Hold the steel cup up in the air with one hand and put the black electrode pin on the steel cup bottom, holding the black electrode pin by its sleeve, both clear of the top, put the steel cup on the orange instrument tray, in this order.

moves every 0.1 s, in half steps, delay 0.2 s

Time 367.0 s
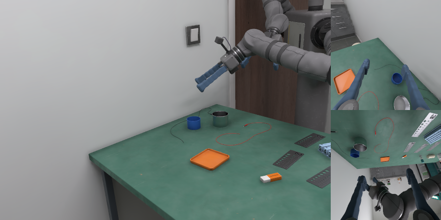C519 R589567555450559436579500438124e622464649 L525576537419559499504506600100e626552470

L498518526489496491500e456422522
L501524532483494486500e438422538
L513546559470490473500e392410582
L529566579462488460500e364410620
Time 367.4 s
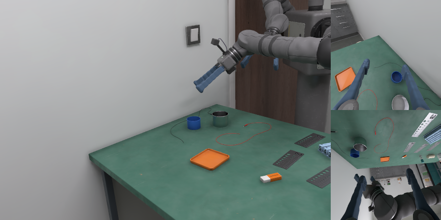C519 R589567555450559436579500438124e622464649 L524580542422562493501513599100e617538474

L550580583463498446500
L568580569476512439500
L572572547494528437500
L567562530510540441500
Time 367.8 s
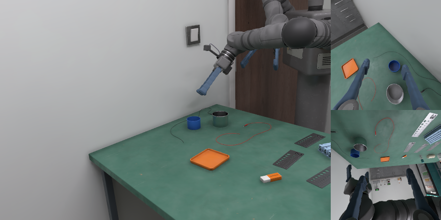C519 R589567555450559436579500438124e622464649 L532593555442578477506533594100e598526493

L559556516519546446500
L554552507523546452500
L546548504522544460500e534544461
L538544504519540466500
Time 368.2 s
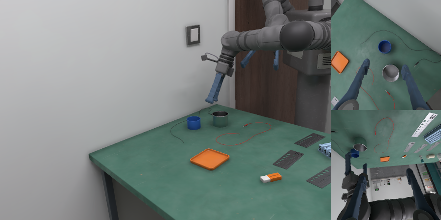C519 R589567555450559436579500438124e622464649 L543603559468595494539519590100e601531489

L532540505515532473500
L524534506510524479500
L516522503505514488500
hold
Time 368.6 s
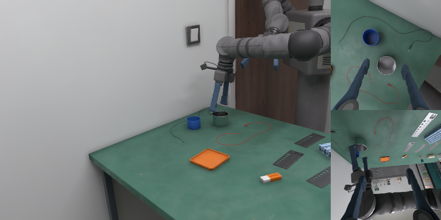C519 R589567555450559436579500438124e622464649 L549611559486599507559502580100e603537485

L502502500
hold
hold
L500520498
L500542498
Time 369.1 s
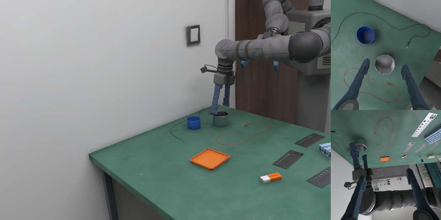C519 R589567555450559436579500438124e622464649 L550612560489599509562500579100e603537485

L500558498
L498558498500500500486
L498550500
L498540500
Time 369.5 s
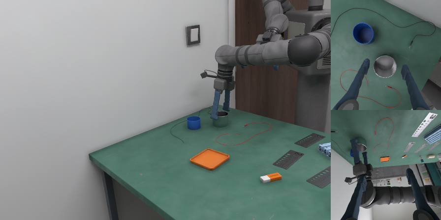C519 R589567555450559436579500438124e622464649 L550620559489599509562500579100e603541485

L500526502
hold
hold
L500500500500500500474
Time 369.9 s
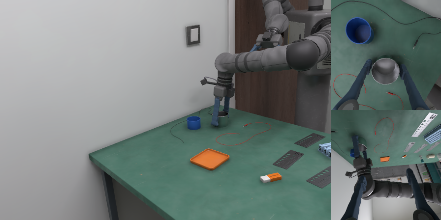C519 R589567555450559436579500438124e622464649 L549626559489599509562500579086e602544486

hold
hold
hold
hold
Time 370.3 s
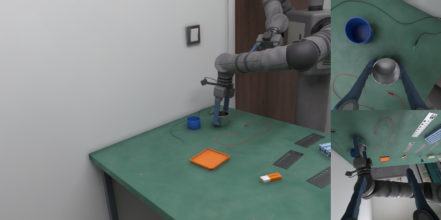C519 R589567555450559436579500438124e622464649 L549626559489599509562500579070e602544486

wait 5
L501476492
L502450482
L505418472
L511398465
L518386459
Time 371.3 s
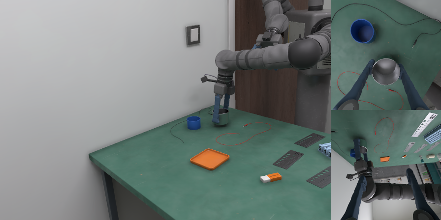C519 R589567555450559436579500438124e622464649 L550618557489599509562500579070e605541484

L526380456
L536382455
L548384458
L560390463
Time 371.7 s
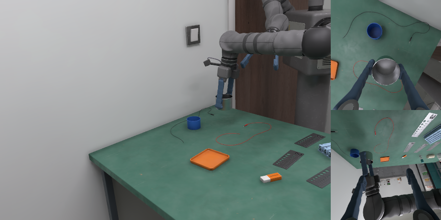C519 R589567555450559436579500438124e622464649 L554598549488599509562500579070e613532478

L573396471
L586404486
L596416503
L600434525e531472491
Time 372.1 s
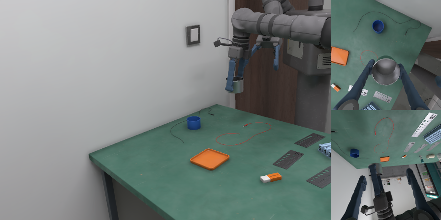C519 R589567555450559436579500438124e622464649 L566579544488599509562500579070e624526472

L598452543e514472499
L587470554
L571484557
L551494551
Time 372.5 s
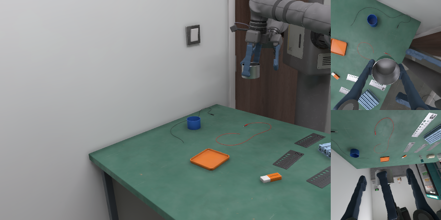C519 R589567555450559436579500438124e622464649 L583569550488599508562501579070e627521471

L534498539
L520500526
L509500511
hold
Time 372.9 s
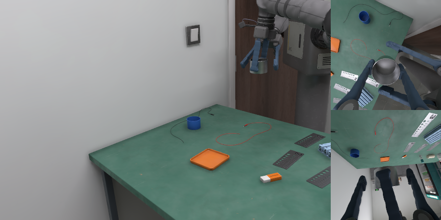C519 R589567555450559436579500438124e622464649 L590568557489599508562501579070e624519474

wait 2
R500500500500500500460
R500500500500500500460
R500500500500500500460
hold
R500500500500500500460
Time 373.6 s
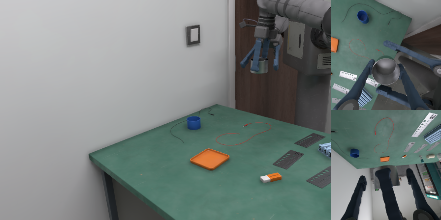C519 R589567555450559436579500438119e622464649 L591568557489599509562500579070e623519474

R500500500500500500465
hold
hold
hold
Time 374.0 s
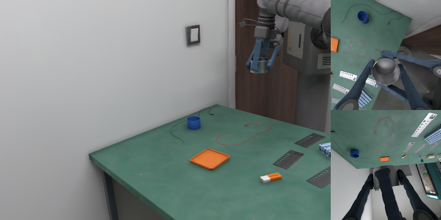C519 R589567554450559436579500438070e622464649 L591568557489599509562500579070e623519474

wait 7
L500500500500500500520
hold
hold
hold
hold
hold
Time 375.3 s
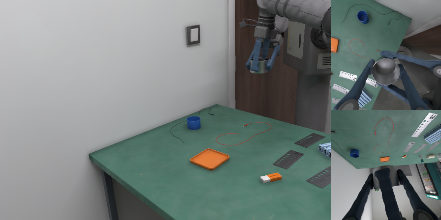C519 R589567555450559436579500438069e622464649 L591568557489599509562500579086e623519474

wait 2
L500486500
L500464498
L496438498502500502500
L492420495505500509500
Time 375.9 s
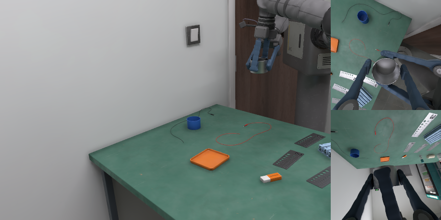C519 R589567555450559436579500438069e622464649 L591567557489599509562500579090e624518474

L484416497514500519465
L474424496525498530500
L462440498537496532500
L452456502548490525500
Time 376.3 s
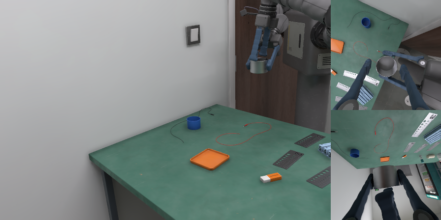C519 R589567555450559436579500438069e622464649 L589553557482597514562500579090e629516472

L441476507551486511500
L435498512551480493500
L432522520546478478500e501530494
L431544526539474466500e475520506
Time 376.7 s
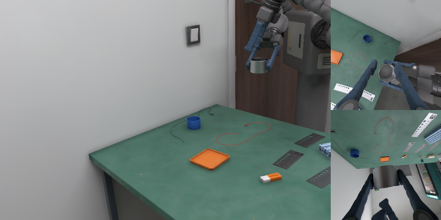C519 R589567555450559436579500438069e622464649 L580546557469587538557485581055e637525466

L435562530528472458500e454512516
L439576534518470454500
L440588537510468453500
L444598541502466452500
